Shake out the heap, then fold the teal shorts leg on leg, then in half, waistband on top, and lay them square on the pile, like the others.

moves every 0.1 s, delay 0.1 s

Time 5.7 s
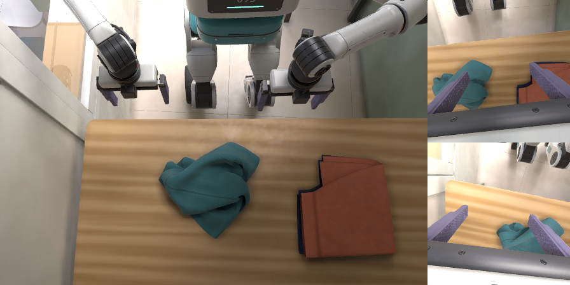C575 R452739345500600500600500504128e410666408 L549730338500600500600500504128e611675378

hold
B500500503
B500500510
B500500520
B500500530
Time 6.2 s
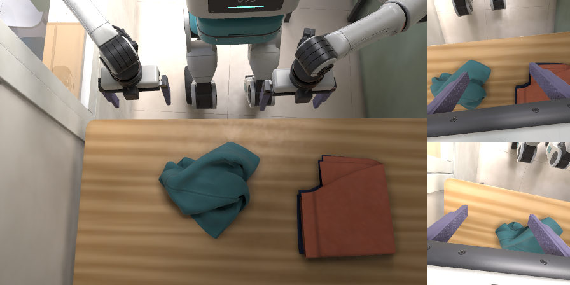C575 R455739343500600500600500507128e412666404 L552730339500600500600500507128e613675381

R501500500 L501500500 B500500540
B500500549
R501500499 B500500556
B500500563
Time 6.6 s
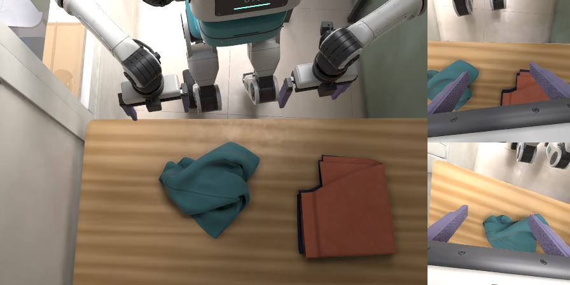C575 R468739336500600500598500519128e416666393 L565730343500600500598500519128e619675390

B500500569
L501500501 B500500574
B500500577
R501500500 B500500579
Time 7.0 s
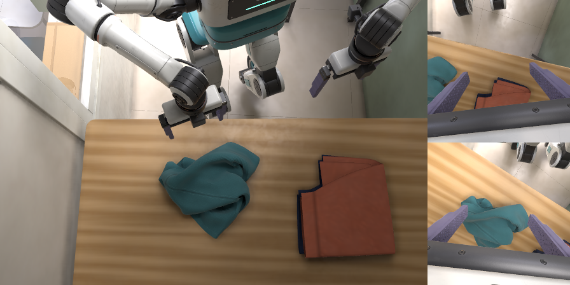C575 R496739326500600500591500542128e434666367 L588730357500600500591500542128e631675418

B500500579
B500500579
B500500577
B500500574
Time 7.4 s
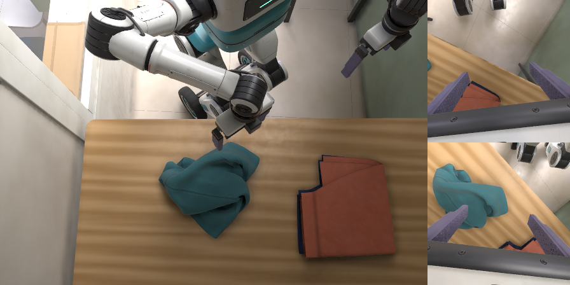C575 R526739324500600500578500563128e455666349 L607730376500600500578500563128e634675445

B500500569
B500500563
R499500500 B500500557
B500500549
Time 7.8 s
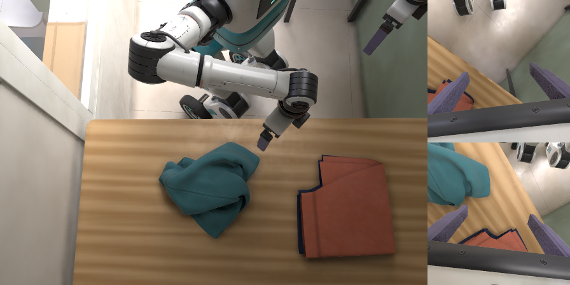C575 R547739326500600500566500575128e471666339 L618730392500600500566500575128e632675462

L500500499 B500500540
B500500531
R499500500 L499500499 B500500522
B500500512
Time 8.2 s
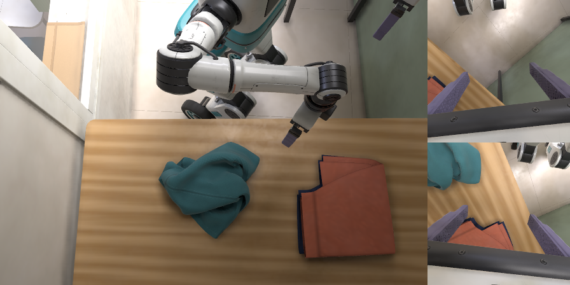C575 R561739330500600500556500583128e486666333 L624730404500600500556500583128e629675477

R499500499 L499500499 B504500503
R499500499 B515500499
B531500499
B545500500
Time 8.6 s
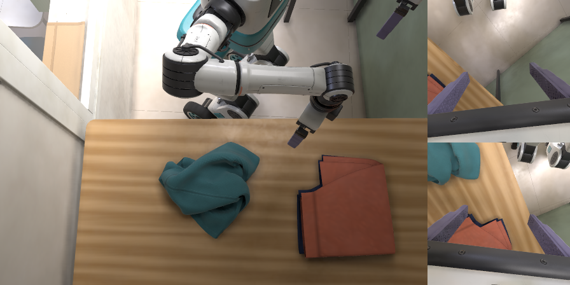C575 R564739328500600500556500583128e488666332 L627729402500600500556500583128e631675476

B553500501
B554500500
B549500500
B539500500
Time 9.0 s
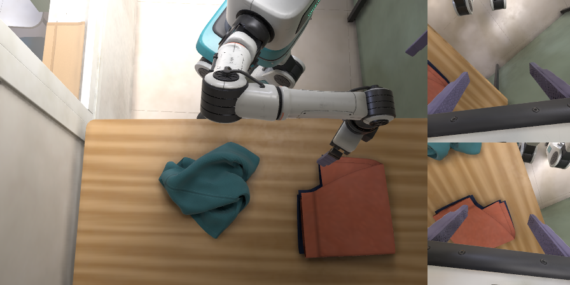C575 R585739314500600500556500583128e510666317 L648730387500600500556500583128e653675461

B524500500
B508500499
B499500493
B498500484
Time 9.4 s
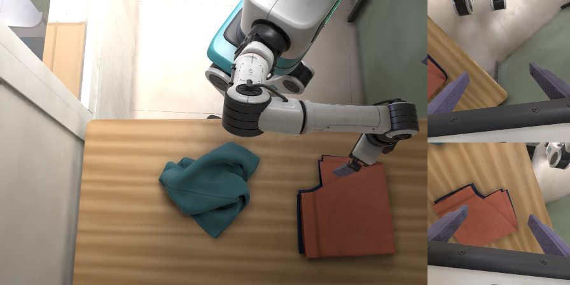C575 R590739310500600500556500583128e515666314 L653730383500600500556500583128e658675457

B499500473
B500500463
R499500500 B501500454
L499500499 B501500446
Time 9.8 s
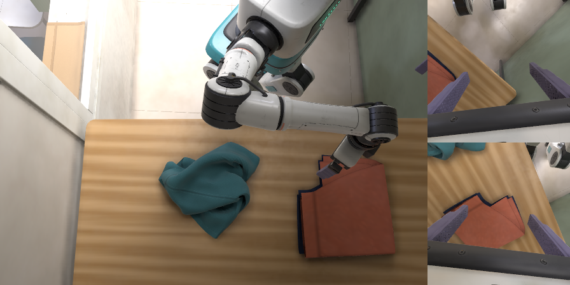C575 R579739307500600500563500577128e507666317 L649730375500600500563500577128e660675450

B500500439
R499500500 B500500433
B500500428
B500500424
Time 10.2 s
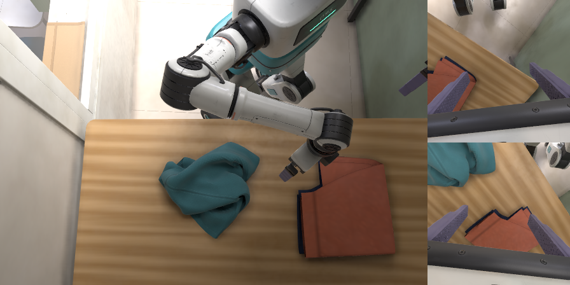C575 R552739304500600500579500562128e482666330 L635730354500600500579500562128e663675423

B500500421
R499500500 B500500420
B500500421
B500500423
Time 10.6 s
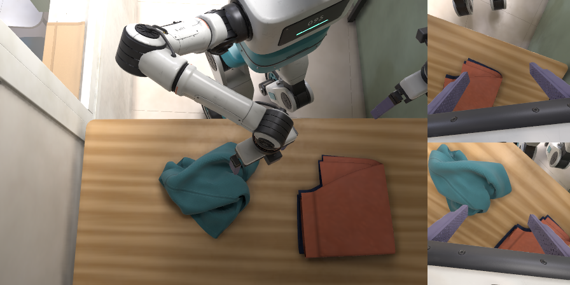C575 R523739307500600500591500541128e461666349 L615730336500600500591500541128e659675396

B500500426
B500500431
B500500436
R501500500 B500500443
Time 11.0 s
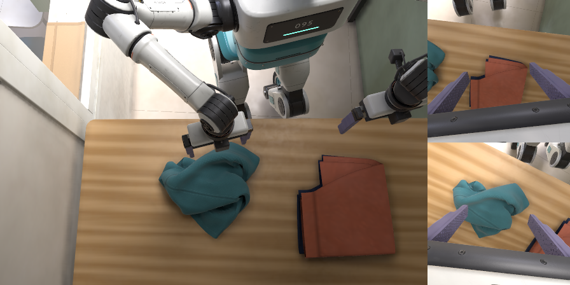C575 R498739316500600500598500521128e447666370 L595730324500600500598500521128e650675374

B500500451
B500500460
B500500469
L501500500 B500500479
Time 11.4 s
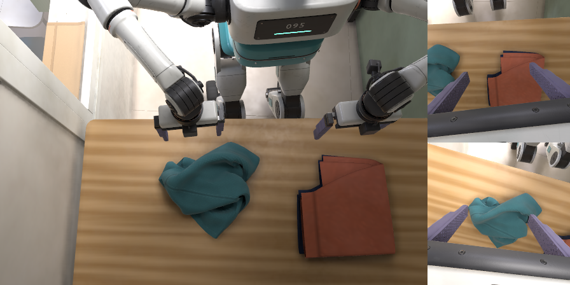C575 R486739323500600500600500509128e442666382 L583730320500600500600500509128e644675364

R501500499 B500500490
L501500500
hold
hold
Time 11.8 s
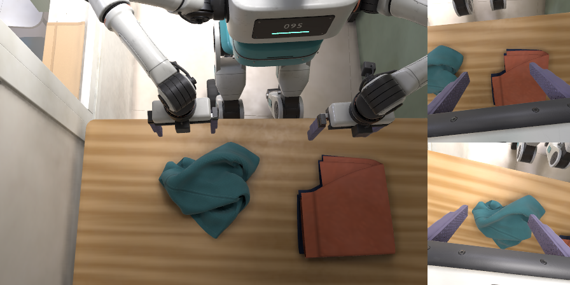C575 R484739324500600500600500506128e440666385 L580730319500600500600500506128e642675360

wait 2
R499500500
R497499500500502500500
R494498500499503500500
R491498499498505499500
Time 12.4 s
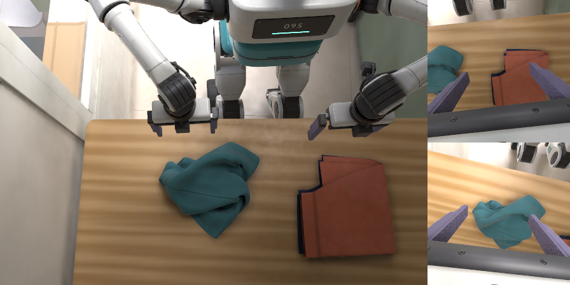C575 R483739324500600500600500504128e440666386 L580730319500600500600500506128e642675360

R488497499498506499500e495501510
R485496500498507499500e496500512
R483496500498509499500e494501513
R480497501498511499500e492503514
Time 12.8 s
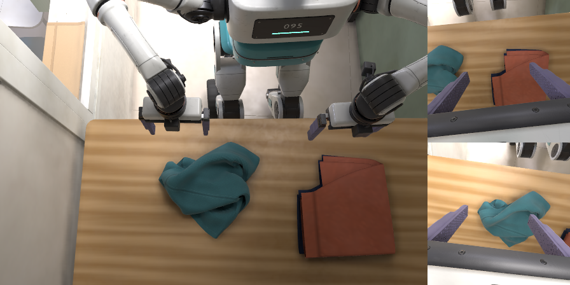C575 R477738324502600497600498495128e437667392 L580730319500600500600500506128e642675360

R478497501497512499500e491504517
R477497502497512498500e490506519
R476497503497513497500e489508519
R475499504498515496500e489510520
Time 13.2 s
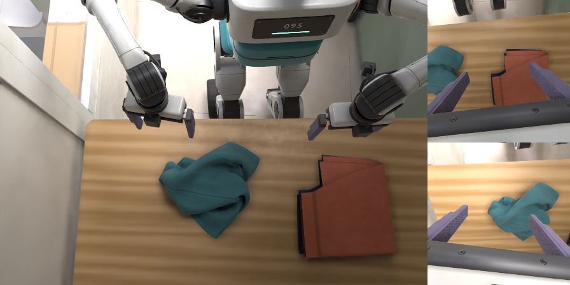C575 R467736325504600492597494477128e432670400 L580730319500600500600500506128e642675360

R475501505498515495500e489511521
R475502506498515495500
R476504506498516495500
R478507506498516493500
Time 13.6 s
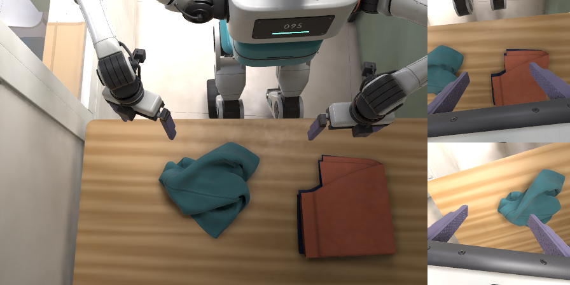C575 R456737327510599487588485455128e427677409 L580730319500600500600500506128e642675360

R481509506499515492500
R484512506500515492500
R487514505500515492500e489523513
R491516504501514491500e488528511
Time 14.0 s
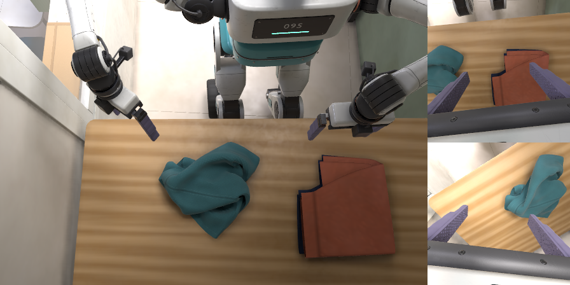C575 R449741330518597481573474436128e421687416 L580730319500600500600500506128e642675360

R495518502501512490500e489529507
R500519500502511490500e490529504
R505520499502510490500e491529500
R509520497503509490500e492529497
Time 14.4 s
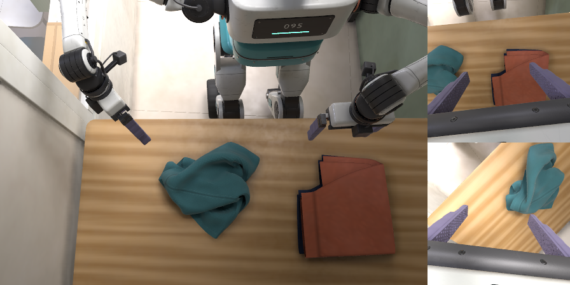C575 R447749330530593479555465424128e417700418 L580730319500600500600500506128e642675360

R512519494504508491500e493528492
R516518493504507492500e494528489
R520517492504505493500e495526486
R522515491504504493500e497520483
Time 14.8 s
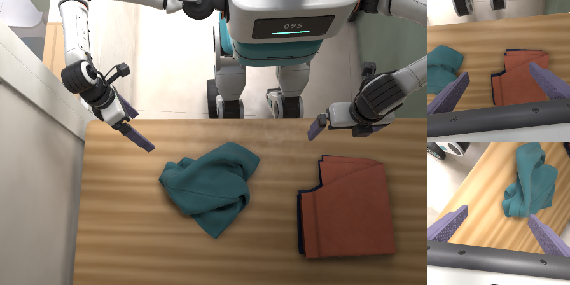C575 R453757328540589479541463417128e414712414 L580730319500600500600500506128e642675360

R523513490504503495500e497518481
R525511490504502496500e498515478
R525509490504501497500e499509477
R524508490504501499500e501506476
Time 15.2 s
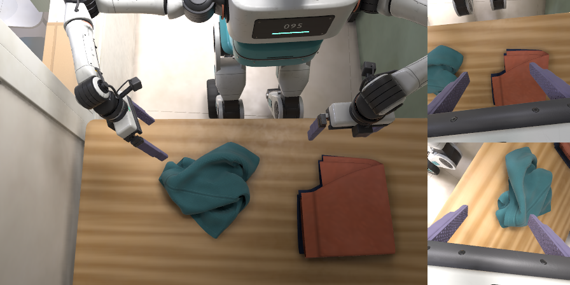C575 R463762324545587483535465413128e414717407 L580730319500600500600500506128e642675360

R523505490504501501500e502504476
R521504491504501502500e504502476
R518503492503501503500e504495479 Le501499501
R515503493503502504500e505492481
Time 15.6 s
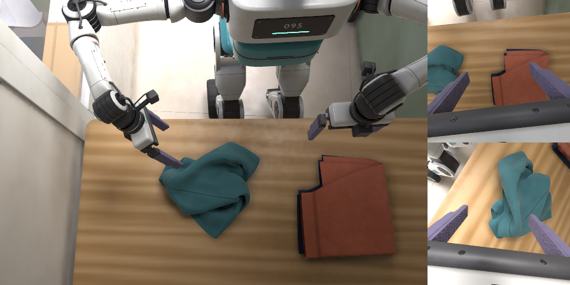C575 R473765319545589488534471411128e415719396 L580730319500600500600500506128e642675360

R514499492502502506500e506487480
R510499492502502507500e506486482
R506500494501503507500e506485485
R502498494501503507500e505484489
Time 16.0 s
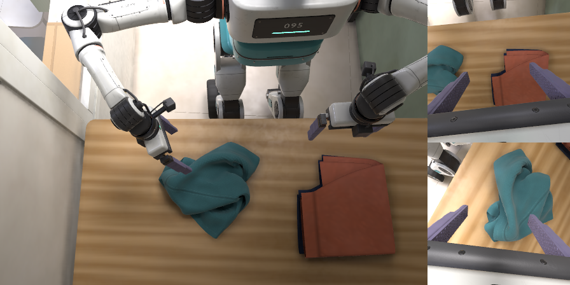C575 R478766316536593490533478408128e417713386 L580730319500600500600500506128e642675360

R499496494500504508500e506483489
R497496494500504508500e505484492
R495496495500504508500e505482494
R493496495499505508500e505482496
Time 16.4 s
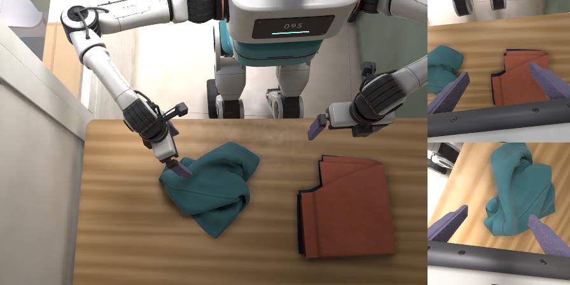C575 R478764313524596489530482406128e420705383 L580730319500600500600500506128e642675360

R492495495499505507500e505483498
R491494496499505507500e505483499
R490494496499505506500e504485500
R490494497499504506500e504487500
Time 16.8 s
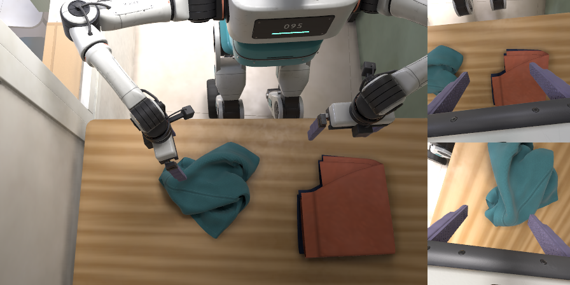C575 R474762311512598486525483405128e422698382 L580730319500600500600500506128e642675360

R490495497499504505500e503489501
R491495497498504505500e503490502
R492495498498504504500e503491502
R493496499499503503500e502493502
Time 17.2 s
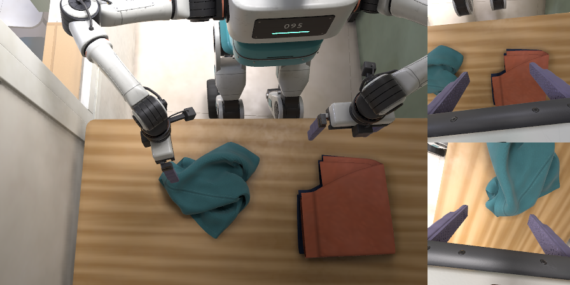C575 R470760310504599483520483404128e423694383 L580730319500600500600500506128e642675360

R495497499500502502500e502494501
R497499499500501502500
R499499499
hold
